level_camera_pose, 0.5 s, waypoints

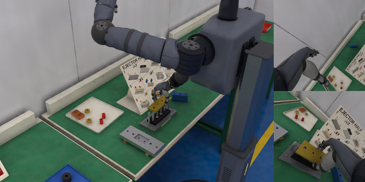R 126 993 1351, -1 100 1, -78 -1 62, 50, tips 15 13 124, 23 78 126, 7 78 126, -10 43 56, -22 42 51. L -128 510 1454, 0 100 0, 50 0 -86, 96, tips 15 12 123, 21 -106 124, 4 -106 125, -13 -107 122, -28 -104 102. Base. Camera 1115, 0 57 82, 100 0 0
R532748588499600501422499562050t500500500i500500500m500500500r500500500l500500500 L468628614500600500550500414096t500500500i500500500m500500500r500500500l500500500 B500500500

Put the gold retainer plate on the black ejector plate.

R531750587496600498421498562036t503538489i498480496m499481494r500499500 L468628613 B500500501
